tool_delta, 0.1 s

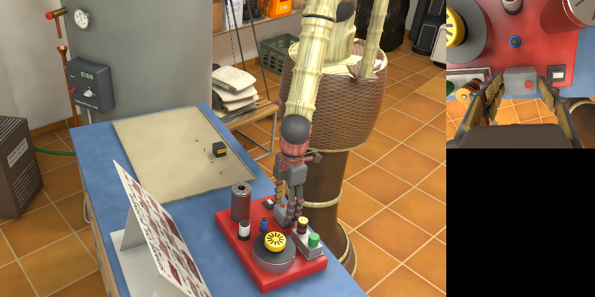R 202 900 992, 0 100 0, -42 0 91, 65. Base. Camera 997, 1 57 82, 100 -2 0

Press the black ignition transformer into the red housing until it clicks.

R500499501 B500500500
